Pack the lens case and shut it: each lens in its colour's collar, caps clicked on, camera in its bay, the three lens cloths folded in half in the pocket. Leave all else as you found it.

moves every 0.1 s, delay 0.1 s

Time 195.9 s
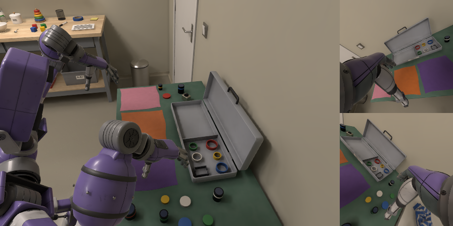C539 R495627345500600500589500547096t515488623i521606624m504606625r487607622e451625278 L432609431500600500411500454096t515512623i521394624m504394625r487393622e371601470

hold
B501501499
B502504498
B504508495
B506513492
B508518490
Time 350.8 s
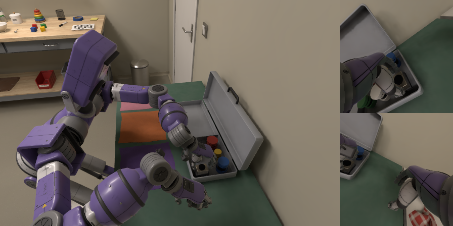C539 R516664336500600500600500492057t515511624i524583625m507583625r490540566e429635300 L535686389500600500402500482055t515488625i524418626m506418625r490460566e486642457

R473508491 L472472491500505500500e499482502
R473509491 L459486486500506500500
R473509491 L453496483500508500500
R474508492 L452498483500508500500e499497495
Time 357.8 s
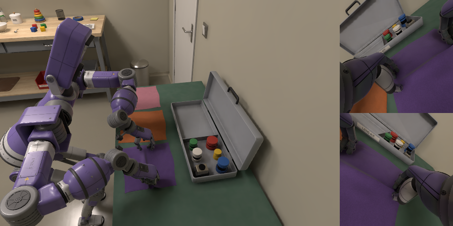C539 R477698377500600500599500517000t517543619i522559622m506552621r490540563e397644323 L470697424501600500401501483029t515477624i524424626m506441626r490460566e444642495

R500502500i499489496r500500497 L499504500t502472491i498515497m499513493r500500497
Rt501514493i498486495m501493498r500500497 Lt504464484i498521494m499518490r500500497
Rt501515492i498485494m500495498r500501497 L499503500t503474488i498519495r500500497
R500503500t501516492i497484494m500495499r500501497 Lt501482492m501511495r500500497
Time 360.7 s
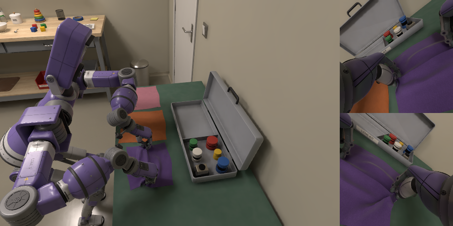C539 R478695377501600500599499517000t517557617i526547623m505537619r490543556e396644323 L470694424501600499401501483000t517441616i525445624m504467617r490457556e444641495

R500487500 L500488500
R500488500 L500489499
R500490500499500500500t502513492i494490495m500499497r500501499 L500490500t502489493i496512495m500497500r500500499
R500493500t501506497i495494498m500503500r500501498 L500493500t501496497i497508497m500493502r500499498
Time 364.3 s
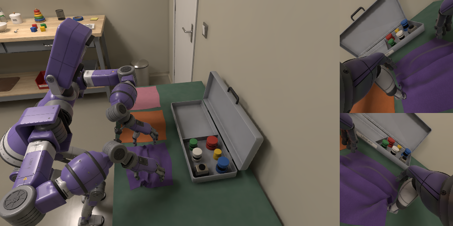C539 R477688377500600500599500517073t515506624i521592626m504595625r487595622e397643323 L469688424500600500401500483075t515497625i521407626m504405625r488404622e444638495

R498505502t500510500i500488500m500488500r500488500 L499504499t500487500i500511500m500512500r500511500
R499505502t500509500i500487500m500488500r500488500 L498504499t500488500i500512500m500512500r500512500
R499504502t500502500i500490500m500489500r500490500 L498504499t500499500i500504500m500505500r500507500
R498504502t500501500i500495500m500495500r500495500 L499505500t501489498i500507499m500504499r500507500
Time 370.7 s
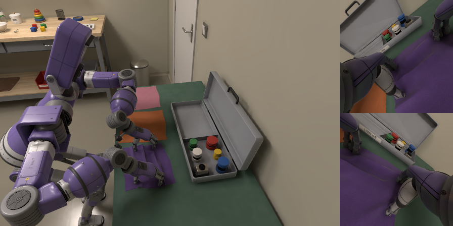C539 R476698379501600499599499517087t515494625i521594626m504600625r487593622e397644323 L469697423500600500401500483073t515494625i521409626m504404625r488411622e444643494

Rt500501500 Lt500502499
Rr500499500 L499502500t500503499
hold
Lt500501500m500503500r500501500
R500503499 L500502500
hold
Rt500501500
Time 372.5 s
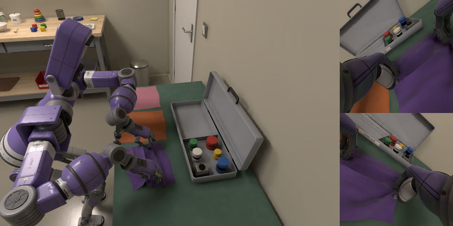C539 R476692379500600500599500517017t517541620i521565623m504580624r487586622e397644323 L468693423500600500401500483006t517454618i521438623m504427624r488420622e444641494

Ri500496500m500488500r500488500 Lm500512500r500512500
R500500500i500496500m500488500r500488499 L500500500t500499500i500502500r500512500
Ri500497500m500488500r500487499 Lt501483495i500510497m500502498r500511500
R503501501t501513496i500493498m500499499 L502500500t500501500i500501500m500503500r500506500
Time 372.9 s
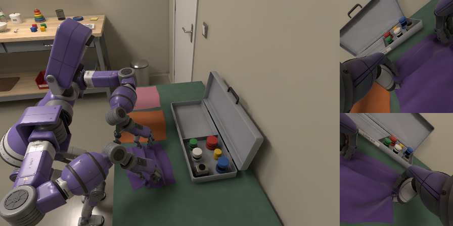C539 R476691379500600500599500517023t515530625i521565625m504571625r487574622e397643323 L468693423500600500401500483020t515469625i521436626m504433625r488430622e444641494

R506501501t500500499i500499500m500499500r500499500 L505501501m500503500
R510502502t500499500i500499500m500499500r500498500 L508502501t499509502i500496501
R512503503t500506498i500495499m500494499 L509502501
R514503503t502517494i499490496m500493498 L510502501
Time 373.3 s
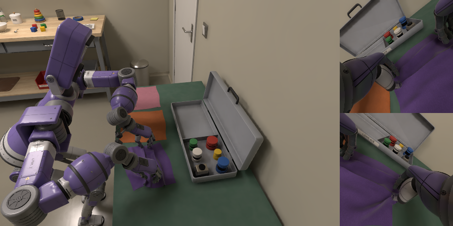C539 R478692379500600500599500517016t515533623i521562625m504567625r487566621e399644323 L470693423500600500401500483017t515469624i521437626m504436625r488436622e444641495

R513503503t500496501i500503500m500501500 L510502502
R513503503i500507502m500501501 L510502502
R513503503t499488504 L509502501
R513502502 L510503501
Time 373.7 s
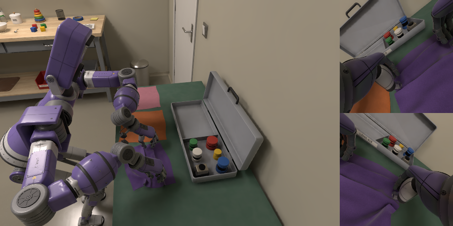C539 R483693380500600500599500517012t516535623i521561624m504564624r487564621e404644324 L474694424500600500401500483018t515470624i521437625m504436625r488436622e444641495

R513502503 L510503502
R513503503 L510502502
R514503503 L510502501
R514503502 L510502501
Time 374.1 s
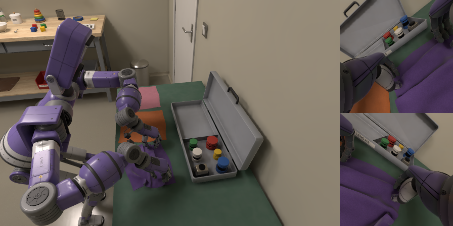C539 R490694382500600500599500517017t515531625i521563625m504563625r487564621e411645327 L479695424500600500401500483018t515470624i521437625m504436625r488436622e444642495

R513503503 L510502501
R513503503 L510502502
R513503503 L509502501
R513502502 L509502501e500498500
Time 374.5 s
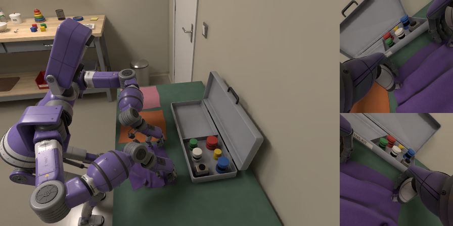C539 R494695383500600500599500517017t515531625i521563625m504563625r487564621e414645328 L482696425500600500401500483018t515470624i521437625m504436625r488436622e444643495

R511502502501500500500 L508502501
R509502502 L507501501
R507502502 L505501501e500506500
R504501501 Le500507501
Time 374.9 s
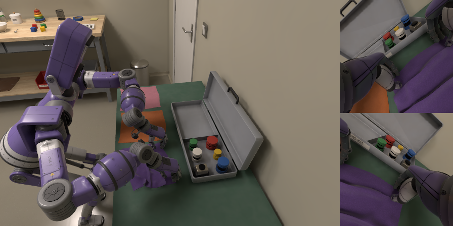C539 R499696384500600500599500517017t515531625i521563625m504563625r487564621e418646330 L486696425500600500401500483018t515470624i521437625m504436625r488436622e444643495

hold
L500500500
hold
hold
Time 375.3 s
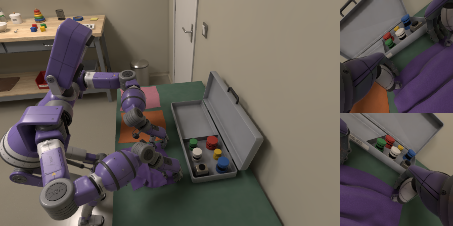C539 R500697384500600500599500517017t515530625i521563625m504563625r487564621e419646330 L486697425500600500401500483018t515470624i521437625m504436625r488436622e444644495

hold
R500501500 L500501500
R500502500 L500502500
R500503500 L500502500
R500503500 L500502500
L500503500
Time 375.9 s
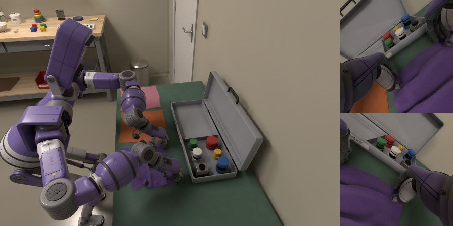C539 R500697384500600500599500517017t515530625i521563625m504563625r487564621e419647330 L486697425500600500401500483018t515470624i521437625m504436625r488436622e444645495

R500503500 L500503500
L500503500
Li500499500
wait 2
R501503500 L501503500t501499500
R503503500 L504503501
R505503500t501499499 L507502501
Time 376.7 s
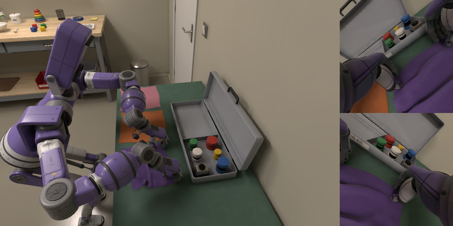C539 R500697384500600500599500517017t515530625i521563625m504563625r487564621e419647330 L486697425500600500401500483018t515470624i521437625m504437625r488436622e444645495

R507503501 L511502502i500498501
R508503501t500502499 L513503502
R509502501 L514502503t501496499
R509502501t501507499 L514502503t501495499i500497501
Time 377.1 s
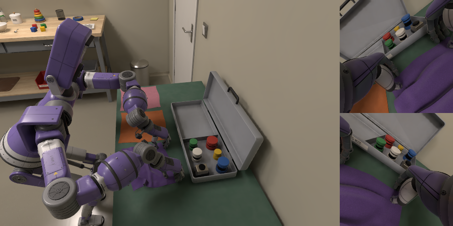C539 R502697384500600500599500517023t515525624i521563625m504563625r487564621e421647331 L490697426500600500401500483020t515473625i521438625m504437625r488436622e444645495

R509503501 L514502503t501495499
R509503501t501509499 L513502503i501495501
R509502501t501509499 L514502503i501494501
R509502501t501510499 L514502502
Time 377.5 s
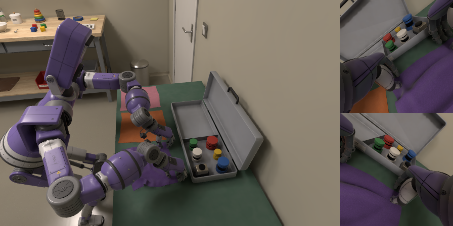C539 R505697385499600500599501517022t515526625i521563625m504563625r487564621e423647333 L494697427500600500401500483015t515468624i521440625m504437625r488436622e444646494

R509503501 L513502502i500494502
R509503501t500508499 L512503502i500494502
R509503501 L512503503t499500500i500493502
R508503501 L511503503t500501500
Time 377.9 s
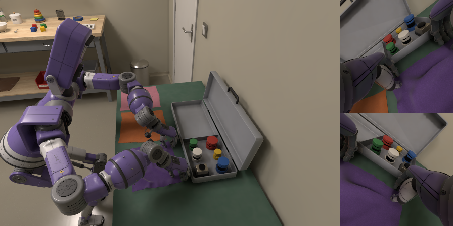C539 R508697385499600500599501517018t515529625i521563625m504563625r487564621e425647334 L499697427500600500401500483015t516468624i521439625m504437625r488436622e444646493

R507502501 L509503502
Rt500502499 L507503501t500501500i500491501
R504503500t500496500m500505501 Li500491501
Rt500495501m500507502 Li500491502
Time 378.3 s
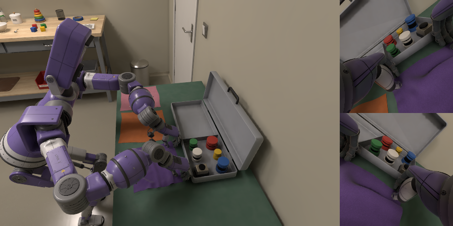C539 R510697386500600500599499517009t515536624i521563625m504558624r487564621e426648335 L502697428500600500401500483017t515470624i521438625m504438625r488436622e444646492

Rm500508502 Lm499498501
Rt500498500m500509502 Li501495501
Rt500499500m500509502 L503503502i501495501m499497501
R503501501t500496500i500504500m500514502r500504500 L502501502t500505500i501489501m500492501r500494500
R502497500t500490500i500510500m500519501r500509500 L501496501t500509500i501484500m500486500r500490500
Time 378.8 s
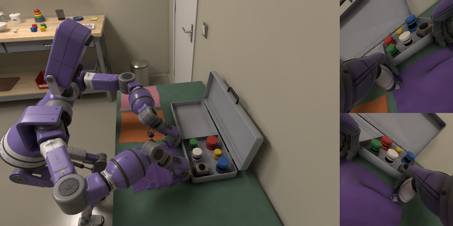C539 R510697385501600500599499516015t515531624i521563625m504560624r487564621e426648335 L502697428501600500401501483018t515470624i521435625m504438625r488436622e444646492

R501491500m500521501r500509500 L500489501i500484500m500485500
R501485500t500493500m500522500 L497483500t500505500i500495499m500487500
R497485500t500498500m499517500 L492484500i499505500m500491500
R493486499 L484489498i500507500m500499500
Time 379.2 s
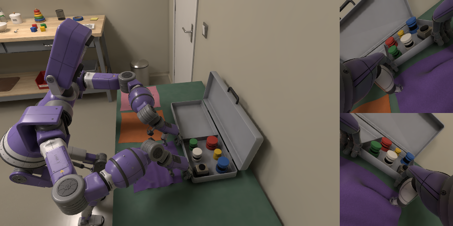C539 R509695385501600500599499516036t515521624i521572625m504573625r487573621e425647334 L501693428500600500401500483042t515478624i521419626m504423625r488427622e444644493

R488490497 L479495497i500505500m500505500e500494504
R485494496m500496501 L478497496i500503500m500507500
R483497495m500489500 L477498497
R482499496m501489500 L477500497
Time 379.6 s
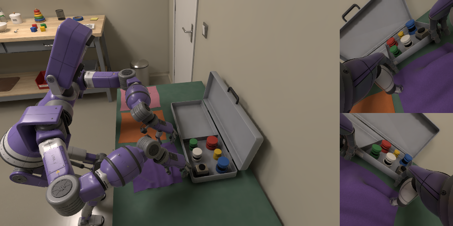C539 R505690384500600500599500517043t515521624i521573625m503585625r487574621e422645332 L494690427500600500401500483038t515479624i521427626m504425625r488426622e444642495

R482499496 L477500497
R483499496m500497500 L478499496
R483500495 L478498496
R483500495 L477499496e500497500
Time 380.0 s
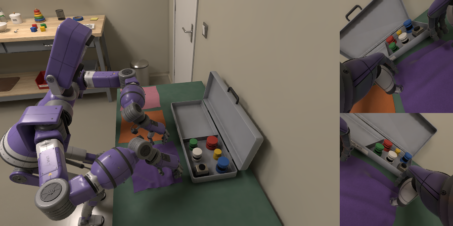C539 R498690383500600500599500517037t515521624i521573625m504574625r487574621e416645329 L485690426500600500401500483037t515479624i521427626m504427625r488426622e444642496

R485503496 L479502497e500498499
R491508498 L485507497
R496512499 L491511498
R499511500 L497512499
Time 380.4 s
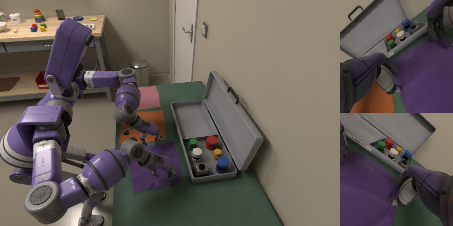C539 R492691381500600500599500517037t515521624i521573625m504573625r487574621e411645327 L476691424500600500401500483037t515479624i521427626m504427625r488426622e444642496

R500508500 L499510500
hold
hold
hold
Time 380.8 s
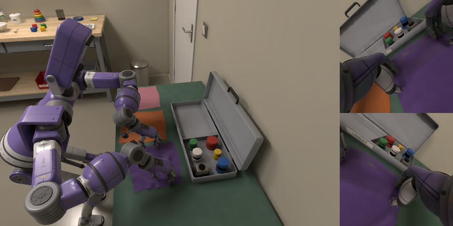C539 R492694381500600500599500517037t515521624i521573625m504573625r487574621e411645327 L475694424500600500401500483037t515479624i521427626m504427625r488426622e444644496

R500504500 L501504500
R499508499 L501508499
R499507499 L500507499
hold
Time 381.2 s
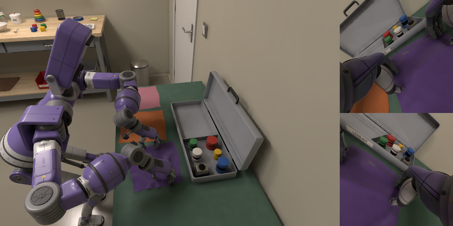C539 R491696381500600500599500517037t515521624i521573625m504573625r487574621e411645327 L476696424500600500401500483037t515479624i521427626m504427625r488426622e444645495

R500501500
hold
L500501500
hold
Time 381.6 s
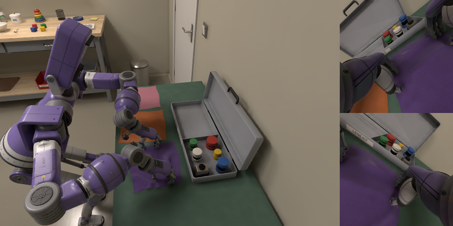C539 R491697381500600500599500517037t515521624i521573625m504573625r487574621e410646327 L475697424500600500401500483037t515479624i521427626m504427625r488426622e444646495

hold
hold
L500501500
hold
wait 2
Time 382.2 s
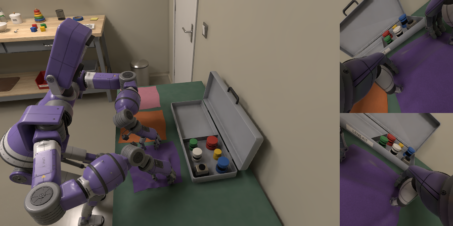C539 R491697381500600500599500517037t515521624i521573625m504573625r487574621e410646327 L475697424500600500401500483037t515479624i521427626m504427625r488426622e444646495

hold
R500502500 L500501500
R500503500 L500502500
R500503500 L500503500
R500503500 L500504500
R500503500 Li500499500
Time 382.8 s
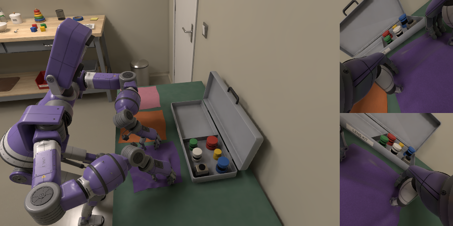C539 R491697381500600500599500517037t515521624i521573625m504573625r487574621e410646327 L476697424500600500401500483036t515479624i521428626m504427625r488426622e444646495

R500504500 L500503500
Lm501500500
Li500499500
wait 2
Rt500505500i500495500m500495500r500495500 Lt500495500i500505500m500505500r500506500
Rt500511500i500490500m500489500r500489500 Lt500489500i500511500m500510500r500512500
R500503500t500512500i500489500m500488500r500489500 Lt500488500i500512500m500511500r500512500
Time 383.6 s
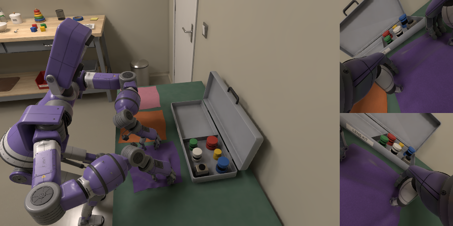C539 R491697381500600500599500517035t515521625i521570625m504571625r487571621e411646327 L476697424500600500401500483033t515477624i521428626m504430625r488430622e444646495

Rt501504499i500499500m501500500r500495500 Lt500499500i500503499m499500500r500504499
Rt501511497i500497499m500499499r500495500 Lt500495499i499508498m500501500r500504499
R501503499t502516496i500494498m500498499r500496500 Lt501491497i499511497m500503499r500503500
Rt502518497m500496499 Lt501489497
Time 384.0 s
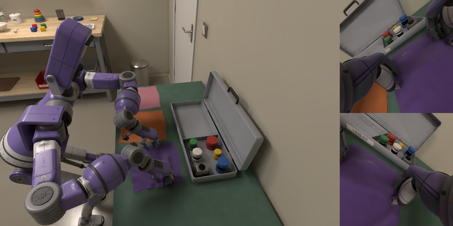C539 R491698381499600500599501517023t515525624i521563625m504565625r487561621e411646327 L476697424501600500402501483019t515468624i521432626m504436625r488439621e444646495

Rt501510498
Lt500498500r500501500
R499502500t500501500m500498500r500499500 Lt500499500i500504499
Ri500499500 Lm500502500r500501500
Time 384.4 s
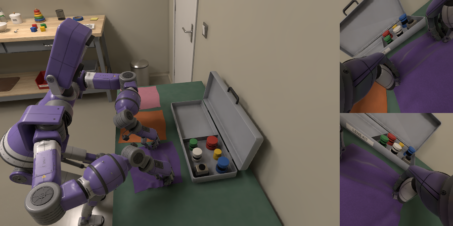C539 R491698381500600500599500517005t516539622i521557623m504563624r487559621e410646327 L476698424500600500401500483005t516460622i520441624m504438624r488441622e444646495

R499503500t500501500m500497500r500499500 Lt500499500i500502500r500501500
Ri500499500r500499500 Lr500501500
R499503500t500502500i500499500r500499500 L499503500t500499500m500503500r500501500
Rm500497500 Lt500498500i500501500r500502500
Ri500498500r500499500 Li500501500
Rm500496500r500498500 Lm500503500
Lt500499500i500501500m500504500r500501500
Rt500502499i500498499 Li500502500
Rt500503499m500496499 Lr500501500
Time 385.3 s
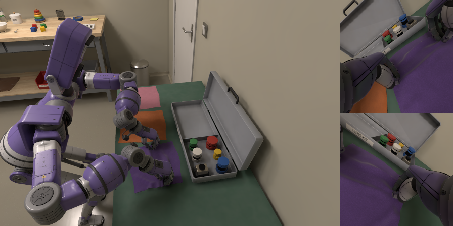C539 R492698381501600500599499517002t516541622i521555624m504561625r487555621e410646327 L476697424501600500401501483000t516458622i521445624m504440625r488445622e444646495

Ri500498500 L498503499i500501500r500501500
Lt500502501i500500501r500501500
Lt500503501i500499501r500501500
Rr500499500 Lt500504501r500501500
Rt500501500 Li500499500m500503500r500501500
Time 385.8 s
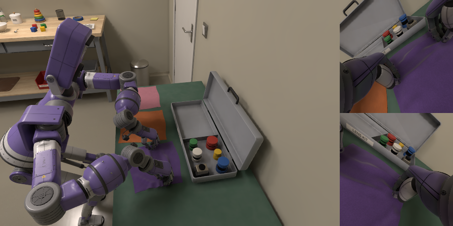C539 R492698381501600500599499517001t516541622i521556624m504558624r487555621e410646327 L476697424501600500401501483002t516460623i520445625m504440625r488446622e444646495

Rt500500501i500499500 Lt499503501i500498500
Rt500499501m500500501r500499500
L498502500
R499500500500500500500t499495501i500502501m500502501r500503500 L498500500500500500500t500503501i500497501m500501500r500496500
R499496500500500499500t499491502i500506501m500505501r500508500 L499496500500500499500t500506501i500495501m500498500r500491500
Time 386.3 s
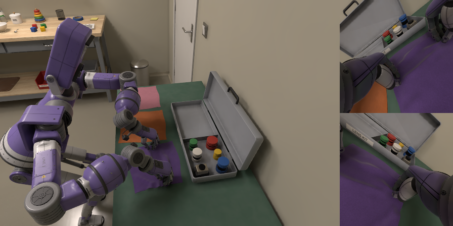C539 R491698381500600500599499517001t516541623i521556625m504558625r487554621e410646327 L476697424500600500401500483007t515463624i521443625m504440626r488447622e444646495

R499491500t499490502i500508501m500506501r500509500 L499492499500500498500t500507500i500494500m500495499r500489500
R500487500500500498500t500493501i500506500r500508500 L500488500500500498500t500505500m500496500
R500486500500500497500m500502500 L500487500500500498500
R500488500 L500488500501500498500
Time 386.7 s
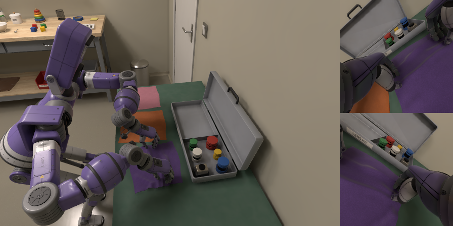C539 R491694381503600500599497517018t515530625i521564625m504564626r487564621e409645326 L475694424503600500401503483018t515470624i521437625m504436625r488436622e444645495

R500491500501500498500 L500491500
R500493500 L500494500500500499500
L500497500
hold
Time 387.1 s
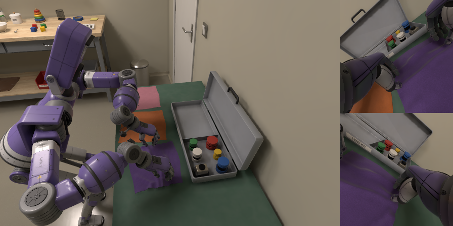C539 R491690381505600501598495517019t515530625i521564625m504564625r487565621e408645326 L476690424505600501402505483019t515471624i521436625m504436625r488435622e444643495

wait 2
Lt500502500i501496501m500499500
Lt500513502i501484503m500491502r500507496
Lt500527501i502472502m501476502r502522480
Lt500535499i502470499m502468501r502524462
